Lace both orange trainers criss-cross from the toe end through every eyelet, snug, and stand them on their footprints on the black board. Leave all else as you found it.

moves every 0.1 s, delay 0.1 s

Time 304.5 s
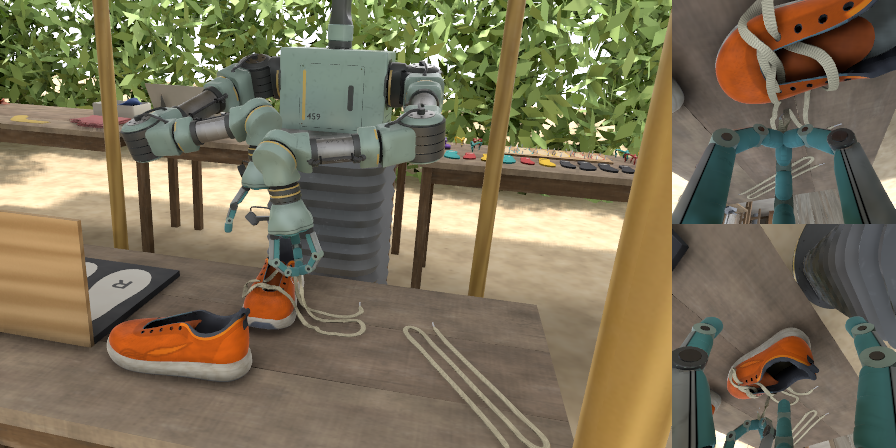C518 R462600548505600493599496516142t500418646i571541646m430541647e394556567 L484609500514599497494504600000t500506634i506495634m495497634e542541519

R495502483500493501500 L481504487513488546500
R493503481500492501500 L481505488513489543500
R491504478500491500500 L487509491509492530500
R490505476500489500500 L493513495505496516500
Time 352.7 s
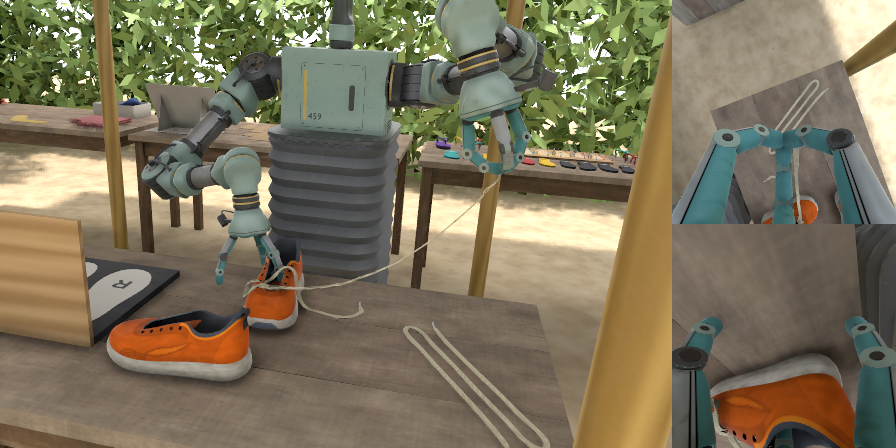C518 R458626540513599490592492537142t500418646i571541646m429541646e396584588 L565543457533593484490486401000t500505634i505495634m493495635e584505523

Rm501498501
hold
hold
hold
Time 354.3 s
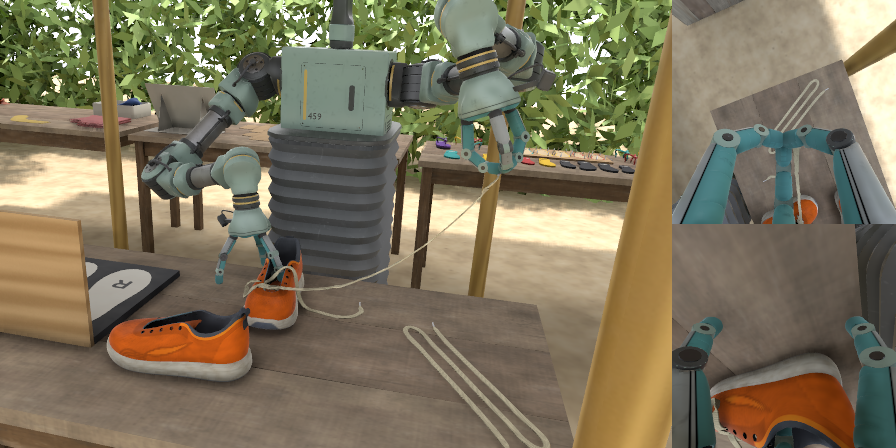C518 R458626540513599489592492537142t500418646i571541646m429541647e396584588 L565543457533593484490486401000t500505634i505495634m493495635e584505523

hold
hold
hold
hold
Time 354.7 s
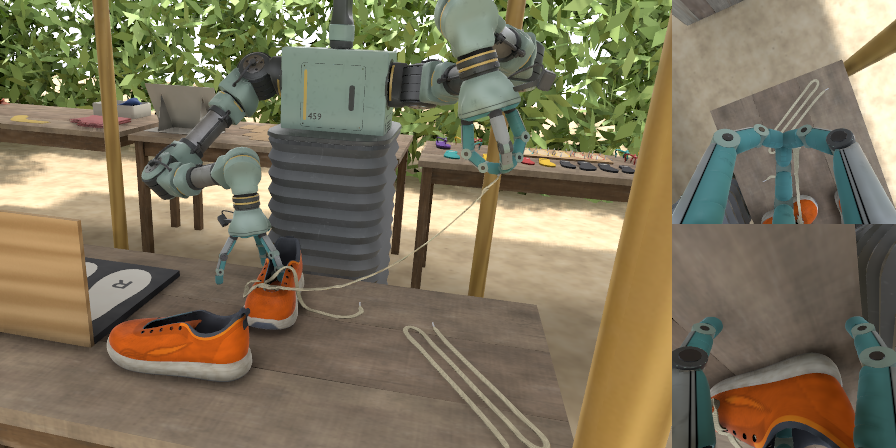C518 R458626540513599490592492537142t500418646i571541646m429541646e396584588 L565543457533593484490486401000t500505634i505495634m493495635e584505523

hold
hold
hold
hold
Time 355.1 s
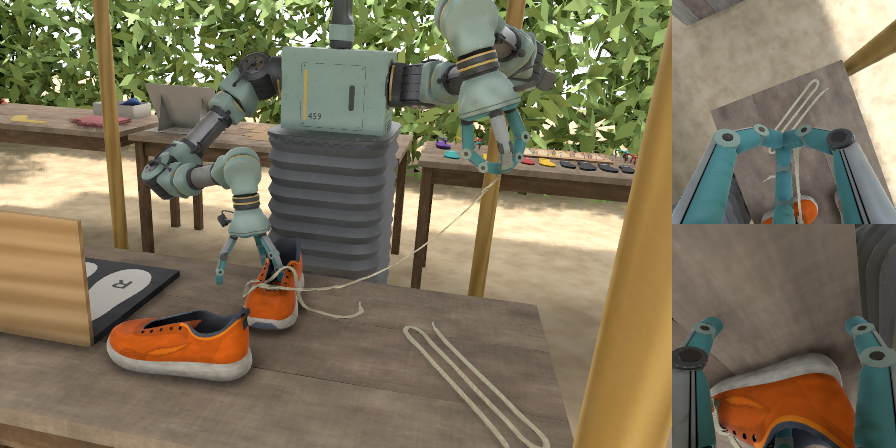C518 R458626540513599490592492537142t500418646i571541646m429541646e396584588 L565543457533593484490486401000t500505634i505495634m493495635e584505523

hold
hold
hold
L503496500
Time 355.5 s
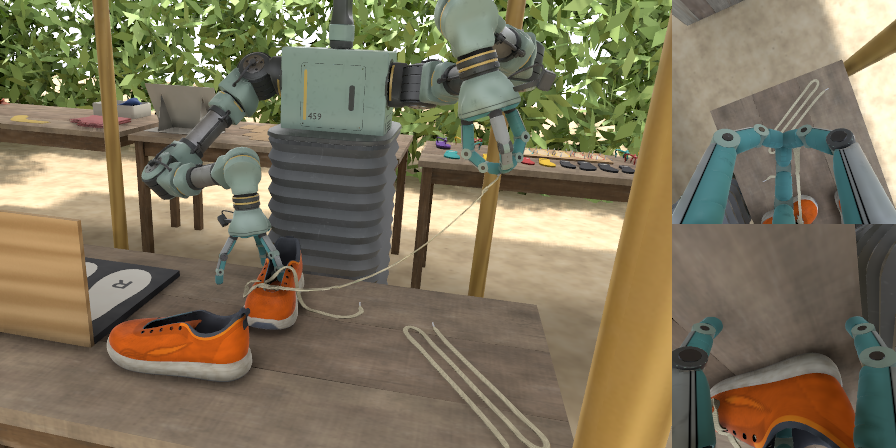C518 R458626540513599490592492537142t500418646i571541646m429541646e396584588 L565543457533593484490486401000t500505634i505495634m493495635e584505523

L507493498
Rm502498501 L510491497
L510490497
L508492498
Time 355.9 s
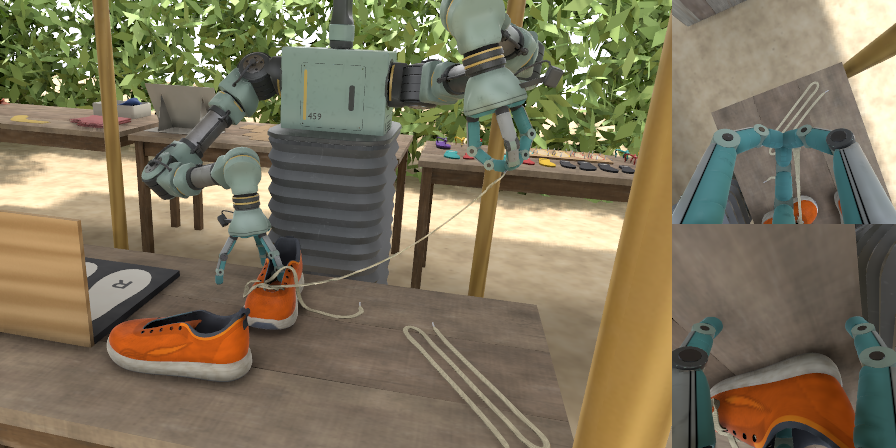C518 R458626540513599490592492537142t500418646i571541646m429541646e396584588 L567542456533593484490486401000t500505634i505495634m493495635e584505523

L506493499
L504495500
L503495500
hold
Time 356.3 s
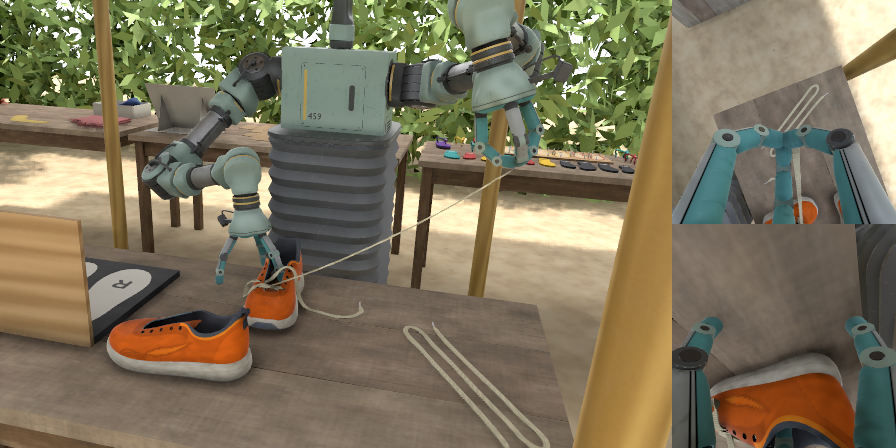C518 R458626540513599490592492537142t500418646i571541646m429541646e396584588 L569540455533593484490486401000t500505634i505495634m493495635e584504524

hold
Rm502499502
hold
hold
hold
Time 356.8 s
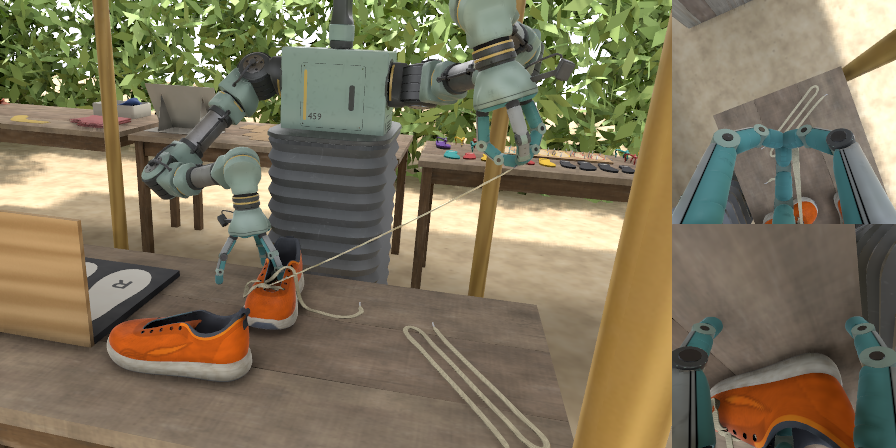C518 R458626540513599489592492537142t500418646i571541646m429541647e396584588 L569539455533593484490486401000t500505634i505495634m493495635e584504524

hold
L501498501
Rm501498500
L501497501
L498501502499499500500
L487515507497490503500
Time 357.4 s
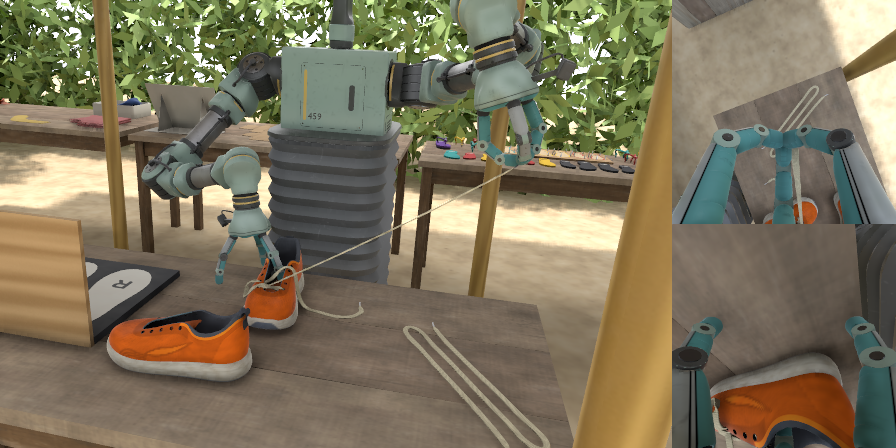C518 R458626540513599489592492537142t500418646i571541646m429541647e396584588 L570539455533593484490486401000t500505634i505495634m493495635e584504524

L473532512494481506500
L463545516492473509500
R500499501 L459550517492470510500
R500493501 L459550518492469511500
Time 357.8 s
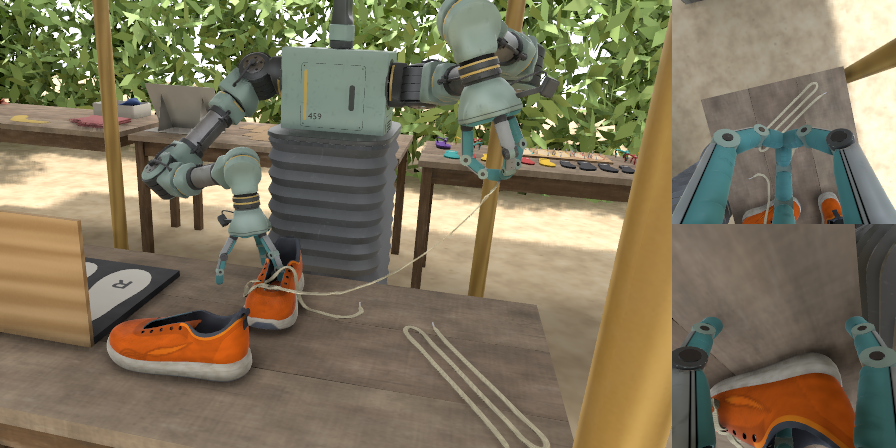C518 R458626540513599490592492537142t500418646i571541646m429541647e396584588 L563548457531594484508481402000t500505634i505495634m493495635e585507523

R500486501 L459550517493469511500
R499480501 L463550514493469511500
R499476501 L467550509494469510500
R499468501 L473550503494468510500
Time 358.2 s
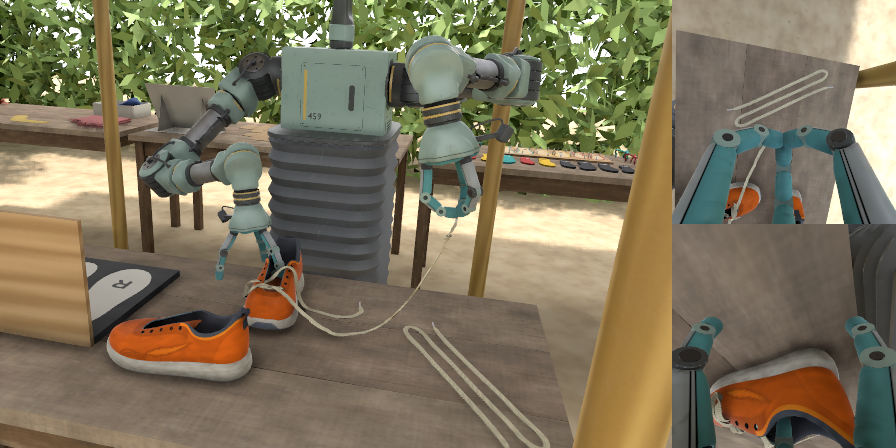C518 R458622540513599490592492538142t500418646i571541646m429541647e395581586 L549565463525596486544476414000t500505634i505495634m493495635e584513522

R500459501e493470477 L477549498495468510500
R500452501m501500500e492464475 L480548495495468510500
R502451504501502501500e494461473 L480546494495469509500
R512462517503511503500m499501499 L478542495496469509500
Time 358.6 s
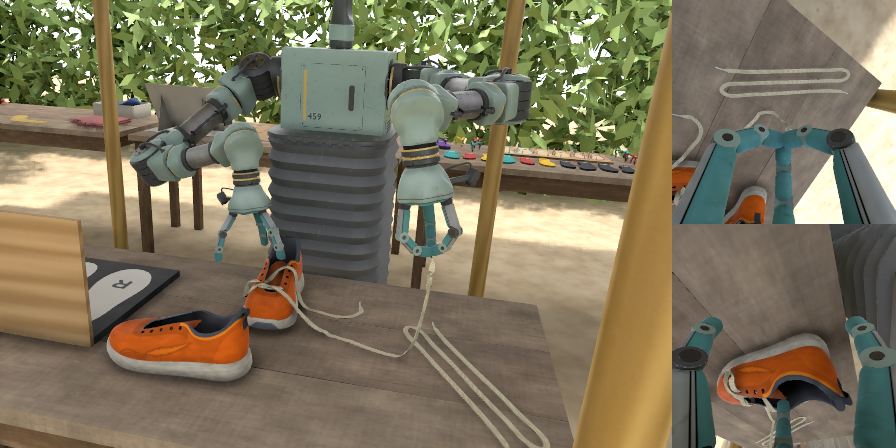C518 R458610540512599490592492537142t500418646i571541646m430540647e392572579 L541583463518598488575478438000t500505634i505495634m493495635e580522520

R520475529505521505500 L476539495496468509500
R519489529505520505500m499501500 L473537496497468509500
R511495517 L473536497497468509500
L471535502498468509500
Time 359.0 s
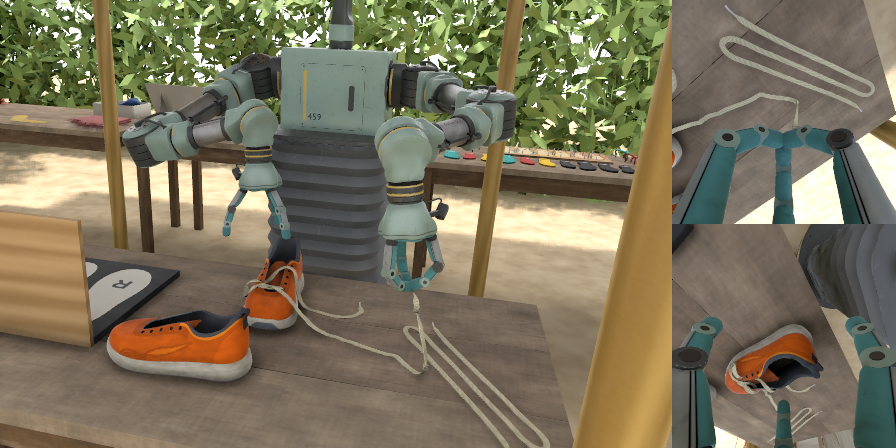C518 R463600547507599492598495521142t500418646i571541646m429541646e393558569 L532597461512599490595485471000t500505634i505495634m493495635e573530519

R500499502 L468533506498468509500
L467530510499468508500
L466529512499468508500
L466529513500468508500
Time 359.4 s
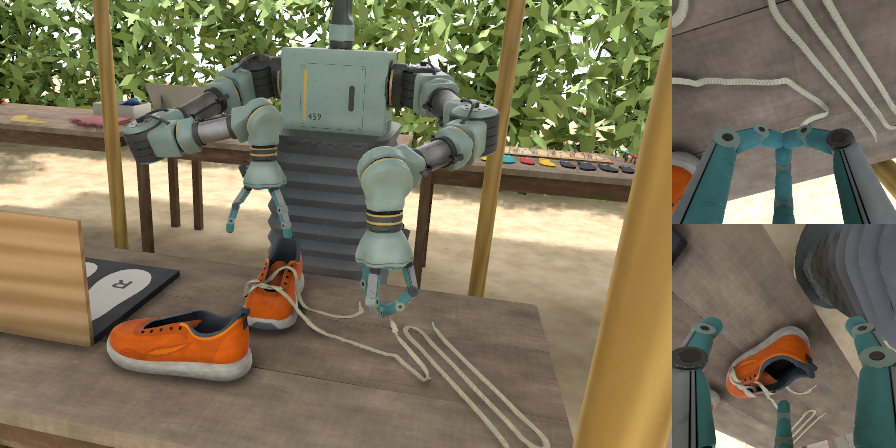C518 R464600548505600493598496517142t500418646i571541646m429541647e394557567 L522609462505600492600495508000t500505634i505495634m493495635e566537518

L467529513500470508500e477516500
L469526514501478506500
L472522515
L474519516500496501500
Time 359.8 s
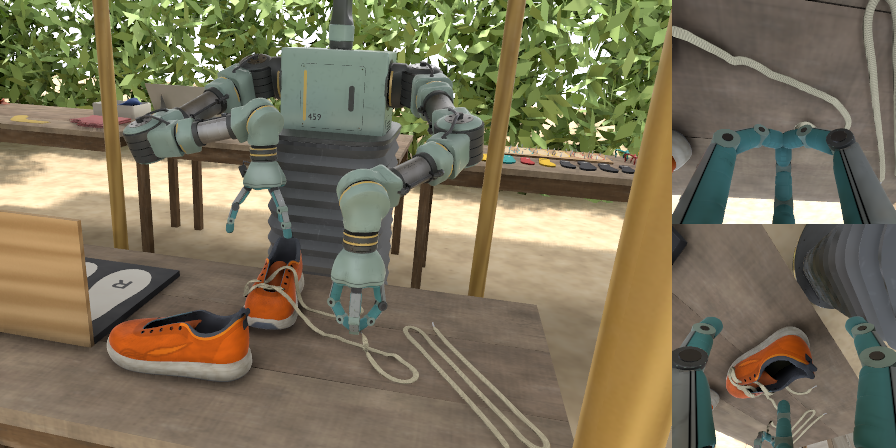C518 R464600548505600493598496517142t500418646i571541646m429541647e394557567 L511620466500600493591503542000t500505634i505495634m493495635e560542518

L474519516
L475519516
L475518515
L478514514
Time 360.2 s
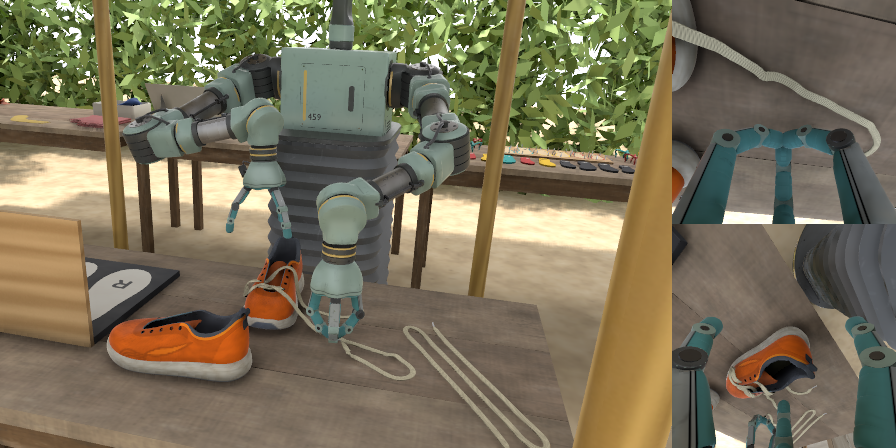C518 R463600548505600493598496517142t500418646i571541646m429541647e394557567 L502627471499600493589504545000t500505634i505495634m493495635e553546519

L480510513
L483506512
L484505512t500494496
L489503509t500497497i496504495m505504495
